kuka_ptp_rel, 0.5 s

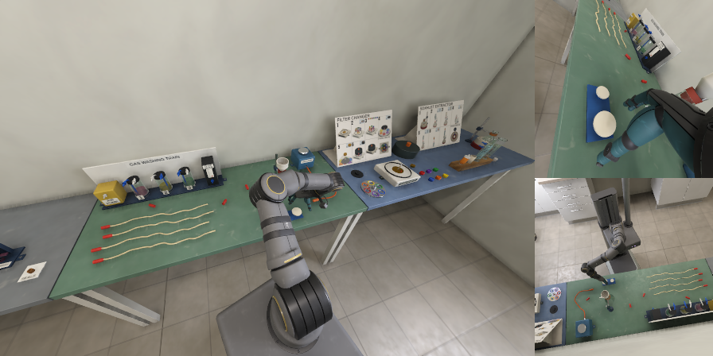R joints 7 67 -69 98 -84 -94 45, 379 -285 62, 0 1 -100, 83 56 1, 81, tips 12 -10 103, 18 87 105, 3 89 105. Torso joints 545. Base. Camera 11 115 723, 63 -38 -68, -52 -86 0

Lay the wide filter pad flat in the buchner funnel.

PTP_REL {A1 -1.47, A2 1.45, A3 2.27, A4 2.27, A5 2.00, A6 2.69, A7 -1.96}
GRIP(65.9)
SET_thumb({thumb_x 0.0, thumb_y 10.3, thumb_z 0.9})
SET_index({index_x -0.1, index_y -12.8, index_z 0.8})
SET_middle({middle_x 0.2, middle_y -10.8, middle_z -0.8})
